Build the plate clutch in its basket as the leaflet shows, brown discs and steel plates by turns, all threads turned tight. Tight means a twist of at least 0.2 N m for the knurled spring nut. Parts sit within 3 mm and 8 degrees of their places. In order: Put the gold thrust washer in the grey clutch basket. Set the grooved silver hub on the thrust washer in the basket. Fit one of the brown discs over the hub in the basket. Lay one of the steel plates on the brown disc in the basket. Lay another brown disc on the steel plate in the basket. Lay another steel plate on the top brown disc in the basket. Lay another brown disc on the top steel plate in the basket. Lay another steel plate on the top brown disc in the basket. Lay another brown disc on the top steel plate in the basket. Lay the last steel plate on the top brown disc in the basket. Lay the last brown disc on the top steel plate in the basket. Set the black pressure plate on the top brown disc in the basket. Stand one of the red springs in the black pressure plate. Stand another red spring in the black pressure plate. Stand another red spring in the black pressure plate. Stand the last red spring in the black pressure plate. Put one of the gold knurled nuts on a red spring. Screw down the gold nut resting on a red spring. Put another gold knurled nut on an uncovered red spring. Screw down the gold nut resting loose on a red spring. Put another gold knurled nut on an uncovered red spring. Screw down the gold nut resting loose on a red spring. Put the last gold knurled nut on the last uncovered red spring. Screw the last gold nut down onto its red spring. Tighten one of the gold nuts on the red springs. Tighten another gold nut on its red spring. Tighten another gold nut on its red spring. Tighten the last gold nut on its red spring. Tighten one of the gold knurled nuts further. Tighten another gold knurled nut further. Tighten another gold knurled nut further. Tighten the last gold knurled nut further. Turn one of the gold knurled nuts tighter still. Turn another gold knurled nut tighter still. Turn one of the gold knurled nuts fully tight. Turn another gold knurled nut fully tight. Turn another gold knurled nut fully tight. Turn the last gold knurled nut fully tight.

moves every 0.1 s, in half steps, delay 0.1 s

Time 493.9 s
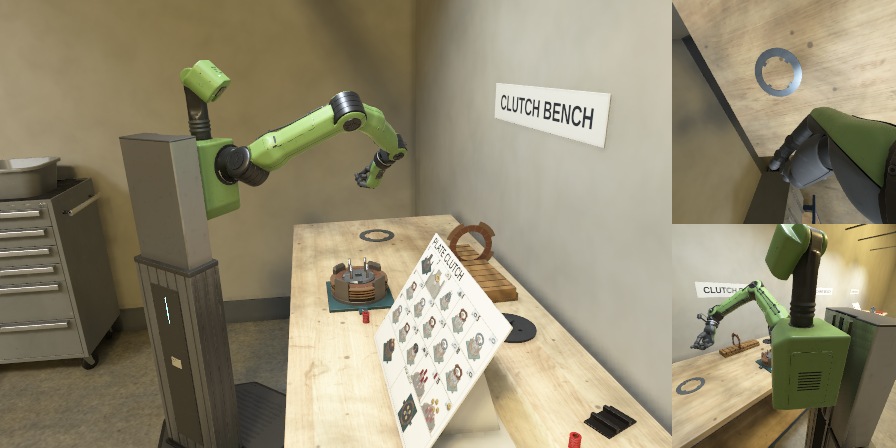C519 R516601678432510573505599491000t515553618i526547625m505541619r490542560e506535593

R500470500i502503501e500470500
R498456502t495492502e500456500
R498446500t495492502e498452498
R498446500m497511507e498452498
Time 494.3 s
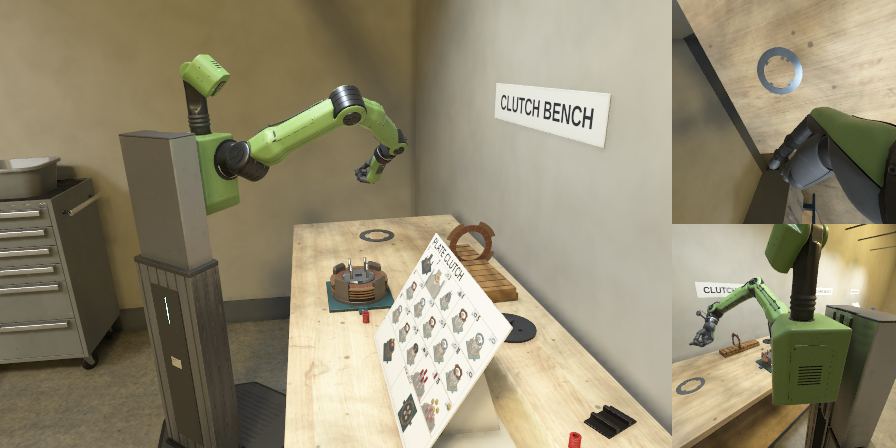C519 R516595678432510573505599491000t516552617i527548625m505541619r490542560e506530593

R500452500e500454500
R500456500e500456500
R500458500t495493502e500458500
R500460500m500503501e500458500
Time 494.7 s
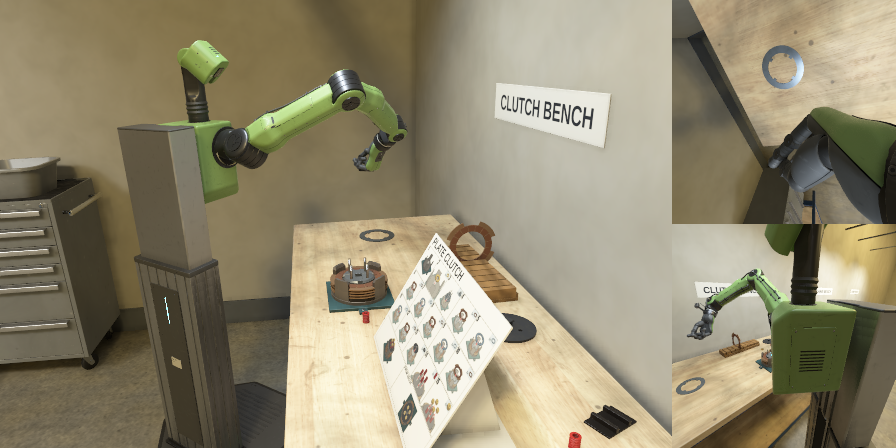C519 R516585678432510573505599491000t514550618i528550626m502549624r490542560e506520593

R498462500i499500500e500458500
R498468500e502460500
R500482500i498499500m500499500e502476500
hold
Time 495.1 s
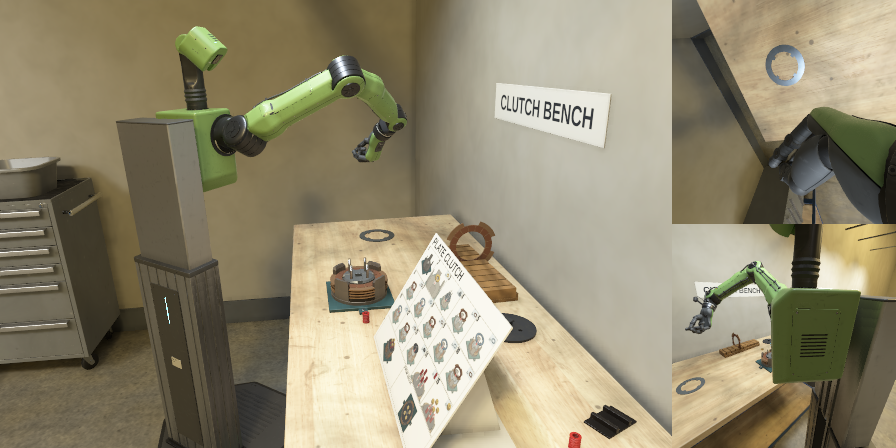C519 R515577678432510573505599491000t512546619i527550626m502552626r490542560e506511593

Ri498499499m500499499
Rm501499499
hold
hold
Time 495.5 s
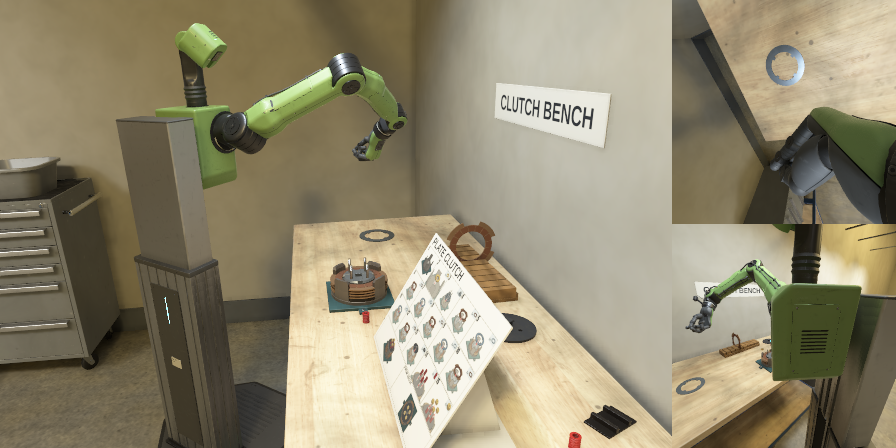C519 R516576678432510573505599491000t511545619i524547624m502551625r490542560e506511593

Ri500502501 B500500497
Rt498501500 B500500489
B500500478
Rm500498499 B500500467
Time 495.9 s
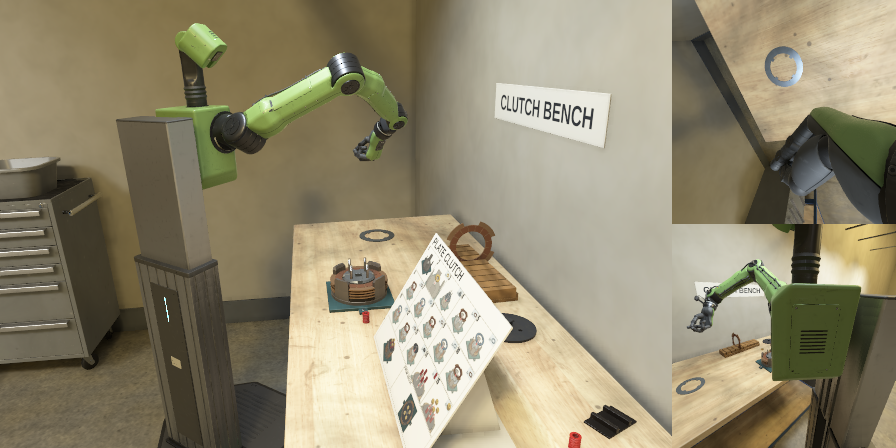C519 R517576676434510574505599491000t511545619i524548625m503552626r490542560e506511592

B500500457
R500500498t498492502i500501501m501499500r500499506 B500500447
B500500439
B500500433
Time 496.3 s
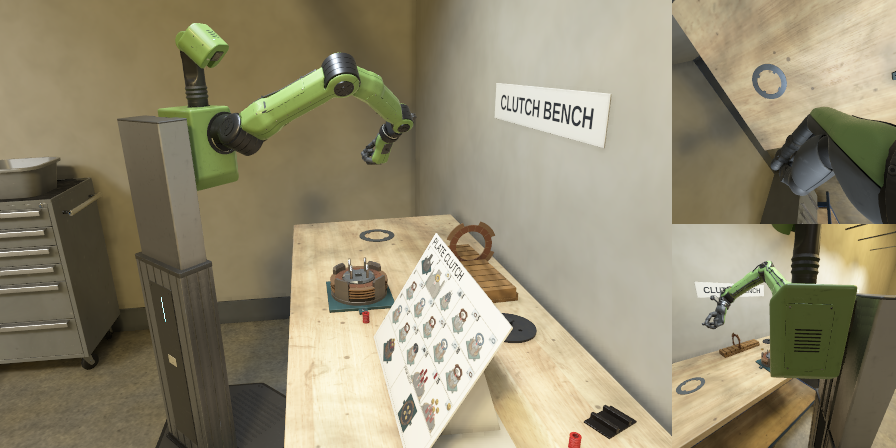C519 R524576658444510582504599490000t510543620i524549625m503552626r490541564e502511578

Rt499496500 B500500427
R500498500t501498501m500499500 B500500422
Rt502498501m501499500 B500500419
R500498500t503502500i499497499m501497498r500500499 B500500417
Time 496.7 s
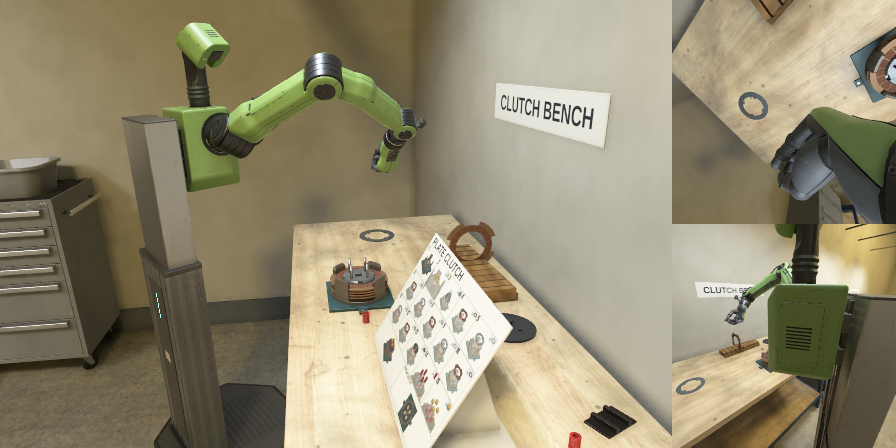C519 R530576627463510592501599490000t510537621i524550625m504551626r490541566e492511554

R500500500t504514495i497491497m500492495r500500497 B500500417
Rt505524489i496487494m499488492 B500500417
Rt504521490i497489494r500500497 B500500420
Rt503512495i499495497m499493496r500500497 B500500424
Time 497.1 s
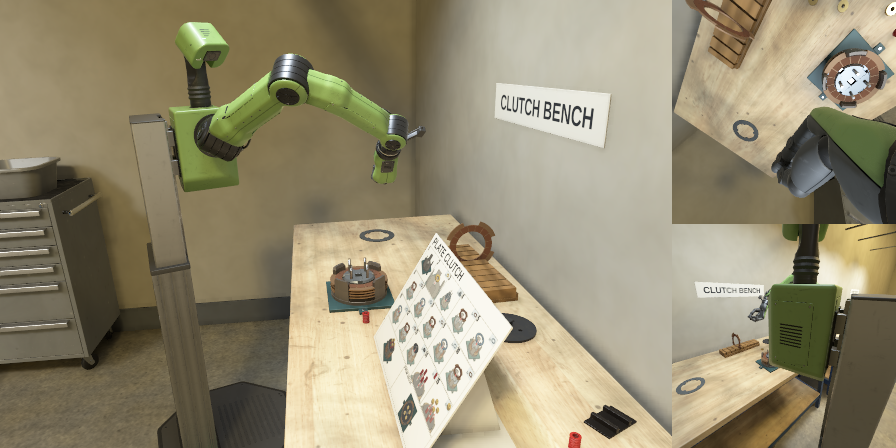C519 R529576592486510599499599490000t513541620i521544623m508548624r490541563e475511530

Rt502505499i502500500m497497499 B500500429
Rt502496501i504504502m497501501r500501497 B500500435
Ri502504501r500501497 B500500443
Rt501495501i501503501 B500500452
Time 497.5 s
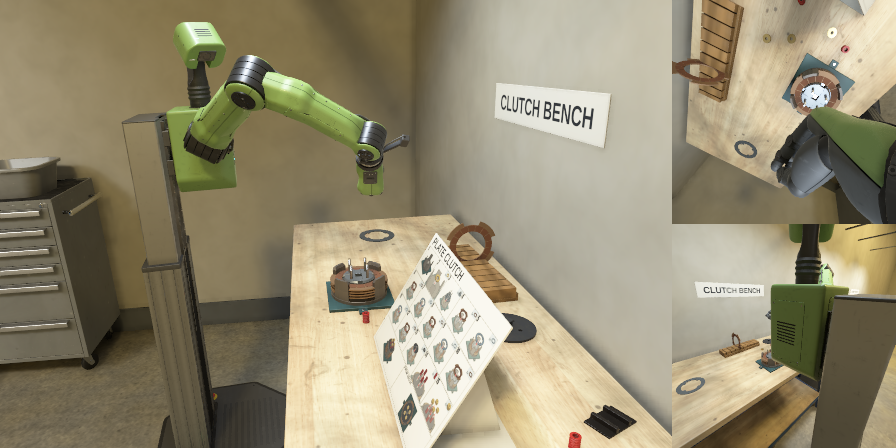C519 R521576564507510599497599490000t513540621i524547625m505549625r490541559e455511514

Rt501499500i500501500r501500500 B500500461
R500500503t502512496i498494497m500494496r500500501 B500500471
Rt503523491i496489495m500489493 B500500482
R501498506t503523490i496489495m499489493r500501499 B499500493
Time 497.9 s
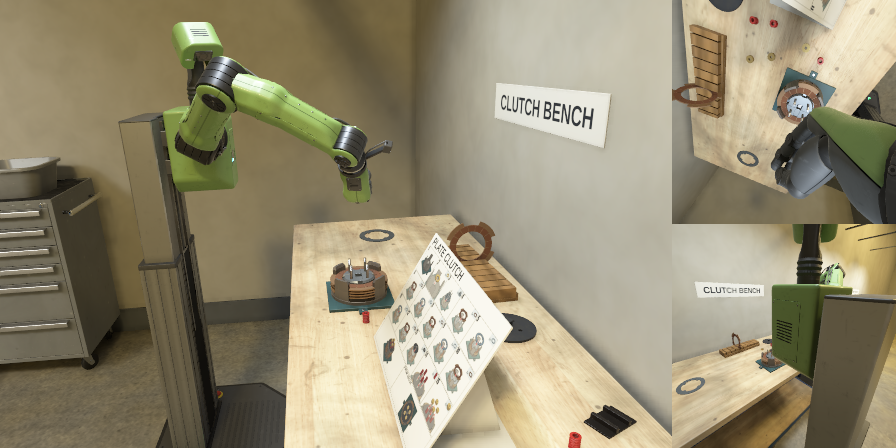C519 R515576550517510598496599491000t514541620i523547624m505547624r490542559e443511506

Rt502513495i498493497m499493496r500501497 B492500499
Rt501504498i500495498m497498499 B480500501
Rt500496501i502499500m498502501r500501498 B466500500
Rt500493502i501501501m501503502 B453500500
